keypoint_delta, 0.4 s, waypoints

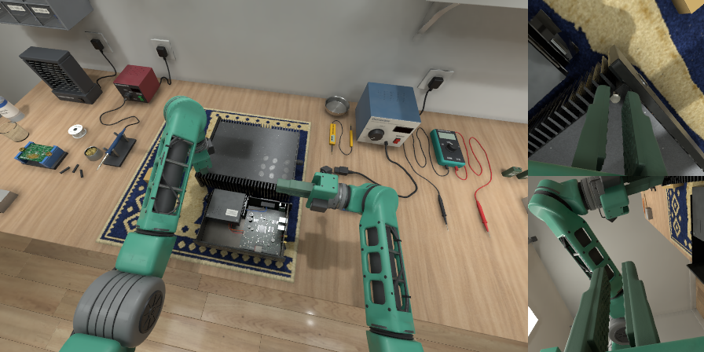R 28 473 246, -98 0 19, 0 100 0, 14. L -194 593 362, -7 100 2, -42 -5 91, 14. Base. Head 10 60. Camera 688, 0 87 50, 100 0 0

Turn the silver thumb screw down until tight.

L500501501481499474519500522 B500499500 E500500
